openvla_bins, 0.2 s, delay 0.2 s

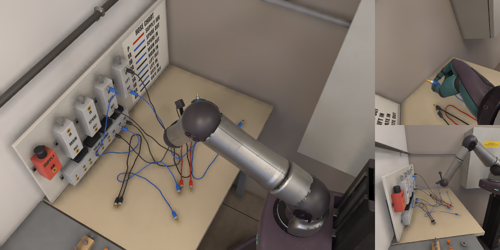R 43 -89 1440, -13 -50 86, 99 -11 8, 2, tips 15 34 125, 16 56 125, 7 45 63, -10 42 56, -22 42 51. Base. Camera 1280, 0 -59 -80

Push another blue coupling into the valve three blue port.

103 148 110 129 113 107 0 128 128 128 128 128 128 128 128 128 128 128 128 128 128 128 128 128 128
